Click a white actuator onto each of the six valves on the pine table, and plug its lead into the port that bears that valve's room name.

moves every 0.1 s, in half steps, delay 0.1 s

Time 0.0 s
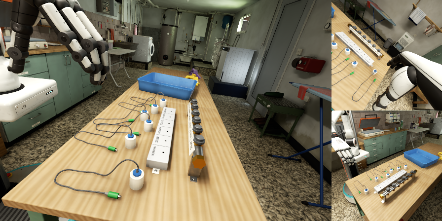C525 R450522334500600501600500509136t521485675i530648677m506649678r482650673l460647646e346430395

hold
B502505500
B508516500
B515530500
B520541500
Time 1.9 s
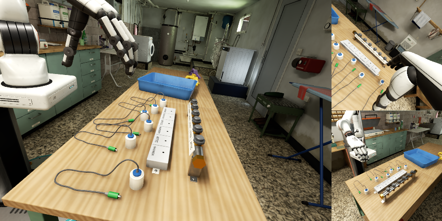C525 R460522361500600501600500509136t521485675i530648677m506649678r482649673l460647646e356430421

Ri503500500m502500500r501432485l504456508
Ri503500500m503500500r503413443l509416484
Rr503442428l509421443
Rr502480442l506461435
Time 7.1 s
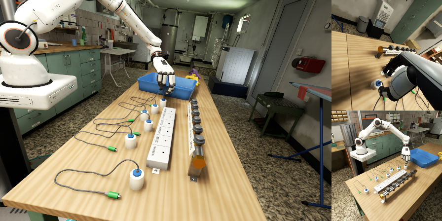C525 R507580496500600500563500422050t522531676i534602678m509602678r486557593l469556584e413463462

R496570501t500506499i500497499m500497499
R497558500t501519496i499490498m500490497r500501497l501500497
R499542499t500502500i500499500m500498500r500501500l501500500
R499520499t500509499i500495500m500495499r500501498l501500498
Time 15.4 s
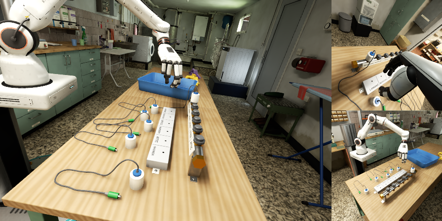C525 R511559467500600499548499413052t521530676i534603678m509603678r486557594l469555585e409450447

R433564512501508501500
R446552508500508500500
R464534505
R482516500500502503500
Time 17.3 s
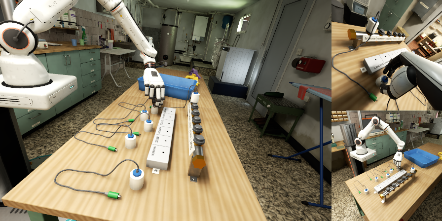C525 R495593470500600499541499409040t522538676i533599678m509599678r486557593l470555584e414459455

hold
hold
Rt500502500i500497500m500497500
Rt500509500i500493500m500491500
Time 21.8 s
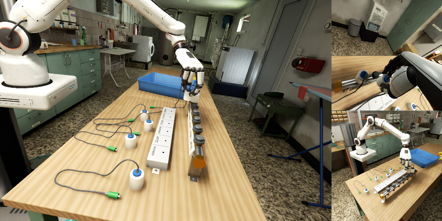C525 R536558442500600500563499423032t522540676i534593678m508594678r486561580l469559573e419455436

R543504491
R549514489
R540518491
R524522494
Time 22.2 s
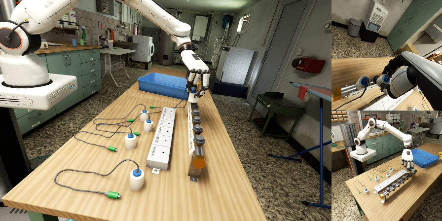C525 R545560441500600500563500423032t522540676i534593678m508594678r486561580l469559573e426463436

R509524498
R499524499
R496524498t502539485i497479493
R496532498
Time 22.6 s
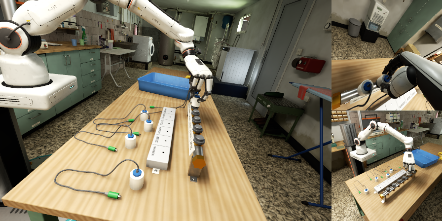C525 R548564440501600500563499423031t521540676i534593678m508594678r486561580l469559573e428465437

R496538498
R496532498t505543483i497478492m500479491
R496526498t506547481i497477492m500477491
R497514500t507549479i497475491m500476490
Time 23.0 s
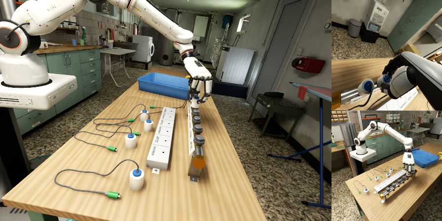C525 R547566440501600500563499423031t520540676i534592678m508593677r486561580l469559573e428466437

R497500500t507550478
R497494500t506550479
R497490500t506548480i495476492
Rt505546481i495477492m498477490
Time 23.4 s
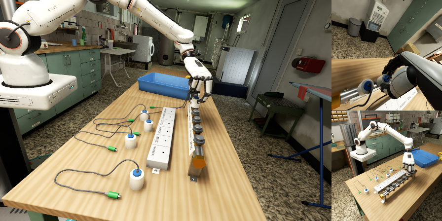C525 R547565440500600500563500422031t521540676i535592678m509594677r486561580l469559573e428466437

Rt505545482i496478492m498478490
Rt505543483m499479491
Rt505542484i497478493
hold
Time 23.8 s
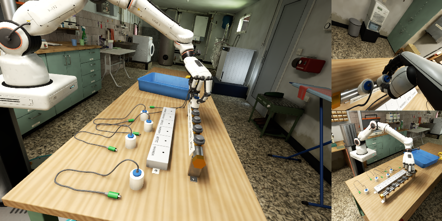C525 R547565440500600500563499423032t521540676i534592678m509594678r486561580l469559573e428465437

Rt504541484i497479493
Rt503532490i497484495m500484494
R499494499t501511497i499495498m500494498
R499496499t500499500i500501500m500501500
Rt500499500i500501500
R497498500t500499500i500502500m500502500
Rt500499500i500502500m500502500
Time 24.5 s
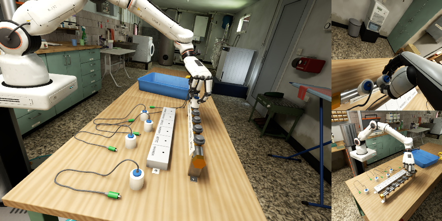C525 R547565440501600500563499423037t521537676i534595678m509597678r486561580l469559573e428465437

Rt500494500i500505500m500505500r500499502l500499502
R499500499t500491500i499508500m500509499r500500505l501498505
Rt500493500m500507500r500497508l500498504
Rt501497500m500502500r500499504l501498508
R497484497r500496506
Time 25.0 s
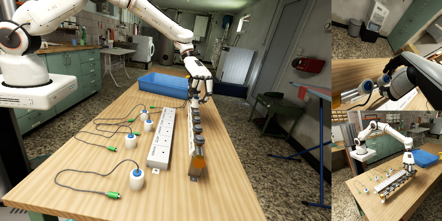C525 R547565440500600500563499423052t521530676i534602678m509605678r486560585l469557577e428465437

R497460497r500498506l501499506
R493434498t500501500
R484416501
R460422503r500500502
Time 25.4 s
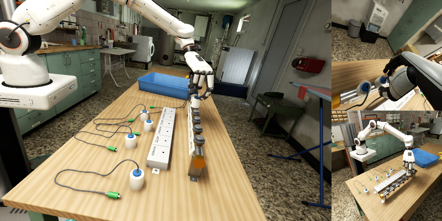C525 R547558440501600500563499423053t522529676i533603678m509604678r486557592l470555584e426462436

R426448504
R403480506
R395500508
R396518507
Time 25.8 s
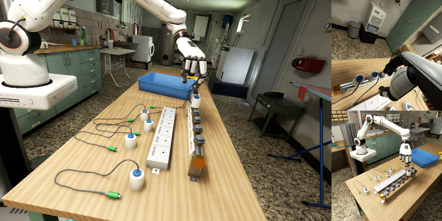C525 R533546441501600500563499423052t522530676i533603678m509603678r486557594l470555584e413450435

R399534507
R403546506
R409556506
R412562506
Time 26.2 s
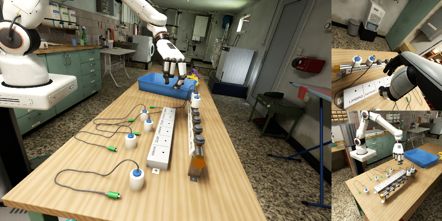C525 R509554443502600500563499423052t522530676i533603678m509603678r486557594l470555584e397440433

R415564504
R420562504
R426560504
R439550504
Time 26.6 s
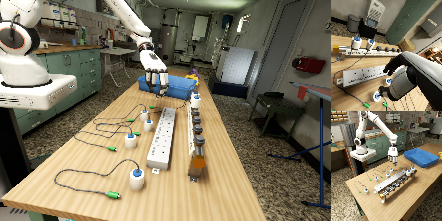C525 R492568444501600499563499423052t522530676i533603678m509603678r486557594l470555584e393438434

R453536502
R472520501
R486508499
hold
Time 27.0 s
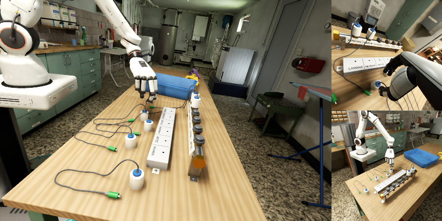C525 R483575445501600499563499422052t522530676i533603678m509603678r486557594l470555584e392437435

R499498499501500501500
hold
hold
R499524499t500502500i500499500m500499500
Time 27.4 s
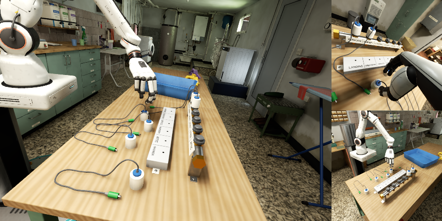C525 R483575445500600500563500422052t522530676i533603678m509603678r486557594l470555584e392437435

R499550499t500508499i500495499m500496499r500501498l500500498
R499570499t500501500i500499500m500499500r500501500l501500500
R499572499t501512498i500493499m500494498r500501498l501500499
R499560499t500498501i500500501m500499501r500500501l500500501
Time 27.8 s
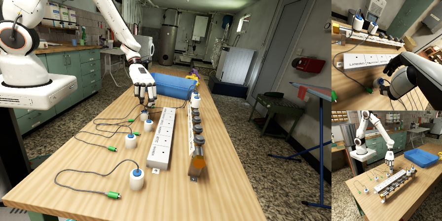C525 R483584445500600500563500422045t522535676i533600678m509601677r486557593l470555583e398441438

R499542499t500507499i500497499m500497499r500500499l500500499
R497520500t499494501i500502500m500502501r500500501l500500501
hold
R499498499i500502501
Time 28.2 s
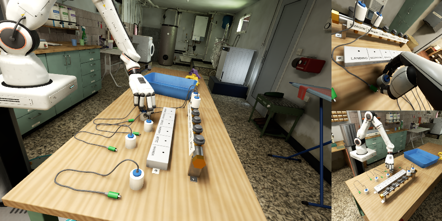C525 R483595445500600500563500422041t522537676i533599677m509599677r486557593l470555584e404445441

Rt500502500i500499500m500498500
Rt500509500i500493500m500492500
Rt500503500i500496500m500497500
Rt501512497i499494499m500494498r500500498l500500499
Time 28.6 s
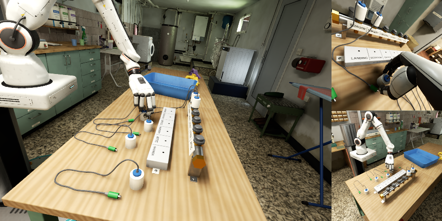C525 R483595445500600500563500422039t521537676i533597678m509597678r486557594l470555584e404445441

Rt503534489i498484496m500484494r500500496l501501497
Rt505548481i497476493m499477491r500500496l501501496
Rt504540485i498480494m499480492r500500496l501501496
Rt504537486i498481494m499481493r500500496l501501496
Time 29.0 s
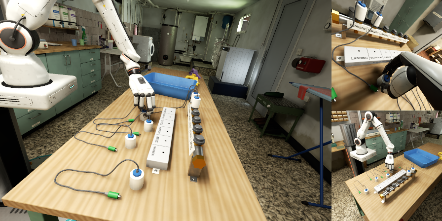C525 R483595445500600500563500422032t521541676i534594678m509595677r486557590l470556581e404445441

Rr499500496
Rr499501496l500501497
Rr500501496l500501497
R499494499
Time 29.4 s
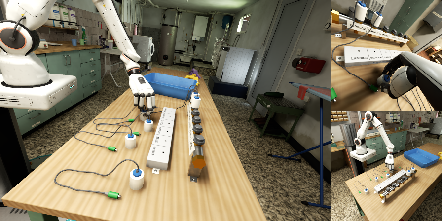C525 R483594445500600500563500422032t521542676i535594678m508595678r486558585l470557577e404445441

R499470499r500501496l500501497
R499444499
R497416497t505539485i496480494m500480492r499502498l500501498
R496400498r499502499
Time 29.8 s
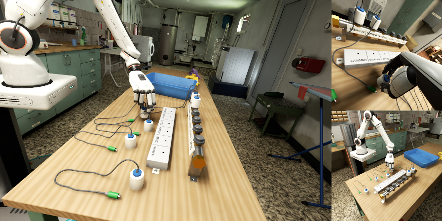C525 R483588445501600500563499422032t521542676i535594678m508596678r486559581l469559573e400442439

R499388499t505545481i496477492m499477490r499502499
R500388497t506549478i496474491m499474489
R507388493t507552476i496473490m499473488
R518392490t507551476
